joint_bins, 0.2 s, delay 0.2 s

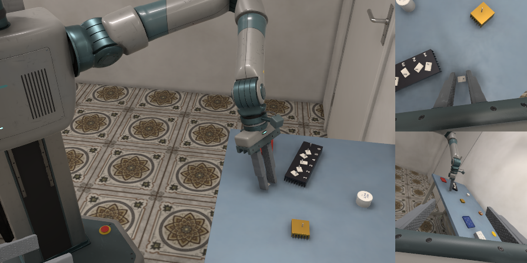R joints 50 29 -17 94 -67 86 -71, 614 -102 265, -9 97 -23, 88 18 43, 128. L joints -34 107 10 124 67 -50 -116, 504 494 15, 34 6 -94, 19 -98 0, 27. Torso joints 618. Camera 1089 -144 792, -67 46 -58, 57 82 0

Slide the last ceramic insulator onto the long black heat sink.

128 128 128 128 128 128 128 255 127 128 128 128 128 128 128 0 128
